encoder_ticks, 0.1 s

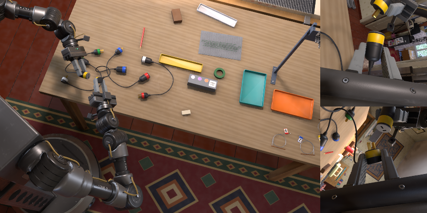R joints 19 39 -48 126 -11 -21 81, 466 -48 151, 57 81 -14, -59 52 61, 27. L joints 71 36 -94 92 -32 45 -86, 453 51 126, -39 -87 -30, -67 5 74, 29. Torso joints 713. Base. Camera 134 -609 1571, 28 19 -94, 66 -75 5
2261,2488,1499,3486,1918,1815,2969,27,2853,2459,974,3096,1688,2562,1073,29,713,0,0,2048

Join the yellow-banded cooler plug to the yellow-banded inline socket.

2232,2476,1514,3459,1938,1890,3114,0,2843,2445,984,3071,1684,2599,1098,0,713,0,0,2048
